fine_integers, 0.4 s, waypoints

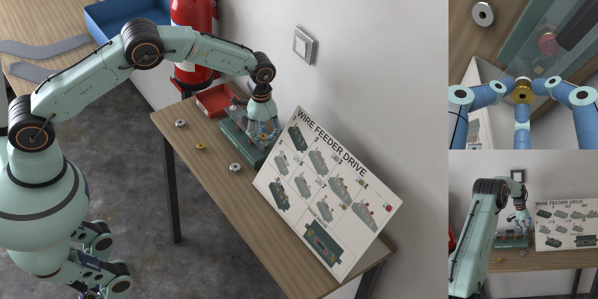R 607 -171 122, 4 -12 -99, 99 14 2, 20, tips 0 -19 146, 15 9 145, -17 8 147. Base. Camera -75 -1178 1361, 32 60 -73, 88 -47 1
60675,-17109,12157,19851,22913,-936,2047,0,-1875,14602,1482,933,14547,-1658,807,14658,0,0,0

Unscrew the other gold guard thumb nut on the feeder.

60671,-17091,12177,7671,29721,-1599,539,0,-700,14047,156,-39,13802,97,9,13678,-4,-1,-1
